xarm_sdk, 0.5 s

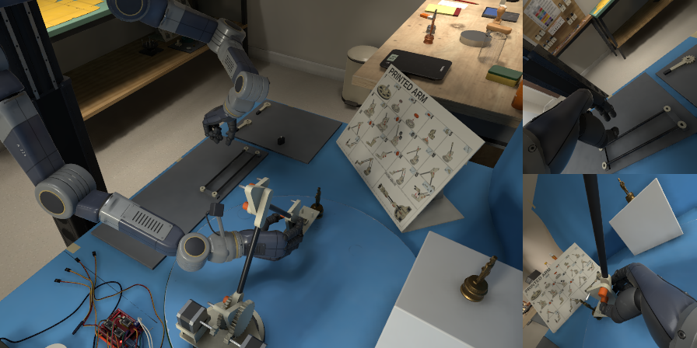R 639 30 118, 6 98 -19, 100 -6 1, 25, tips 16 27 125, 22 71 126, 4 63 124, -12 64 122, -27 66 109. L 336 222 125, 0 0 -100, 100 -7 0, 17, tips 15 -31 124, 23 -63 125, 6 -63 125, -10 -40 66, -22 -39 60. Base. Camera 901 -576 816, -37 67 -65, 88 48 -1
right.set_servo_cartesian([639.0, 30.0, 117.6, 177.1, -78.9, 89.2])
right.set_gripper_position(220)
right.move_thumb(15.9, 27.1, 124.6)
right.move_index(21.8, 71.1, 126.3)
right.move_middle(3.8, 62.6, 124.3)
right.move_ring(-12.3, 64.5, 122.0)
right.move_little(-27.4, 66.3, 108.9)
left.set_servo_cartesian([336.1, 221.5, 124.6, 179.8, 0.1, 86.3])
left.set_gripper_position(154)
left.move_thumb(14.6, -30.6, 124.0)
left.move_index(23.3, -62.8, 125.0)
left.move_middle(6.1, -63.2, 125.3)
left.move_ring(-10.0, -40.1, 65.7)
left.move_little(-21.7, -38.9, 59.6)
base.move(0.0, 0.0, 0.0)

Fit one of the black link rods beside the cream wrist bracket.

right.set_servo_cartesian([638.8, 30.1, 117.9, 176.4, -78.9, 90.1])
right.set_gripper_position(99)
right.move_thumb(13.6, 30.5, 124.2)
right.move_index(20.4, 56.4, 123.5)
right.move_middle(4.7, 67.6, 126.1)
right.move_ring(-12.3, 65.2, 122.0)
right.move_little(-27.5, 67.2, 108.9)
left.set_servo_cartesian([336.1, 221.5, 124.7, 179.8, 0.1, 86.3])
left.set_gripper_position(155)
left.move_thumb(14.6, -30.5, 124.0)
left.move_index(23.3, -63.0, 125.1)
left.move_middle(6.0, -63.1, 124.8)
left.move_ring(-9.3, -40.2, 65.7)
left.move_little(-21.1, -39.0, 60.3)
